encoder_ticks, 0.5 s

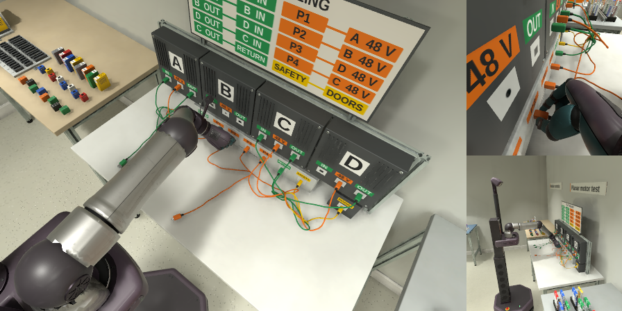R joints -6 91 38 51 77 -73 -4, 725 107 852, 57 -4 -82, -7 -100 0, 1, tips 14 36 123, 16 59 126, 7 45 63, -10 43 56, -22 42 51. Torso joints 824. Base. Camera 153 -298 1760, 47 32 -83, 60 -80 3
1975,3083,2477,2633,2927,1221,2006,1,14,36,123,16,59,126,7,45,63,-10,43,56,-22,42,51,824,0,0,2048

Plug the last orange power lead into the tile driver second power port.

1969,3093,2478,2605,2926,1228,1992,0,18,63,111,22,29,111,7,45,63,-10,43,56,-22,42,51,824,0,0,2048
